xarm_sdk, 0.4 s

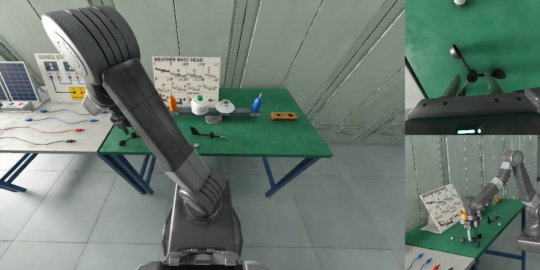R 380 374 41, 0 -1 -100, -13 -99 1, 58. Base. Head 0 50. Camera -92 2 588, 64 0 -77, 0 -100 0
arm.set_servo_cartesian([380.2, 373.6, 40.8, 179.7, 0.1, -7.6])
arm.set_gripper_position(446)
base.move(0.0, 0.0, 0.0)
head.move(0.0, 49.9)

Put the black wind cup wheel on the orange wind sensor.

arm.set_servo_cartesian([380.5, 373.4, 35.2, 179.8, 0.1, -7.7])
